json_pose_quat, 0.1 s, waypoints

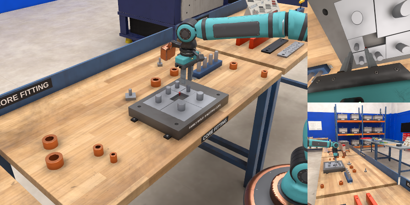R 593 179 966, 1 0 -100, 4 100 0, 35. Camera -150 1231 1619, 57 -64 -51, -75 -66 -2
{"arm": {"position": [0.593, 0.179, 0.966], "rotation": [0.003, 0.020, 1.000, -0.001], "gripper": 0.035}}

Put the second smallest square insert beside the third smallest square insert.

{"arm": {"position": [0.700, 0.255, 0.970], "rotation": [0.001, 0.202, 0.979, -0.003]}}
